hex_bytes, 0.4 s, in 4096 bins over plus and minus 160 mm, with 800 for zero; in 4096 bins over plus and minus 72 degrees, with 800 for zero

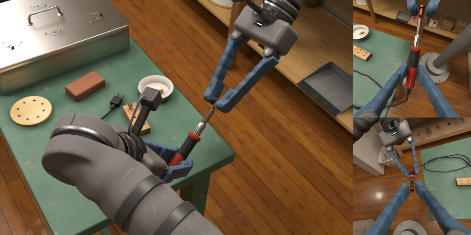R 93 541 547, -52 67 -53, -58 18 80, 15. L 25 626 478, 51 71 49, 69 0 -72, 19. Camera 1627, 3 73 68, 100 -4 0

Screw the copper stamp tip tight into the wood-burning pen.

7FD8018047FF7FD7F5FFF800800800800800800FF3
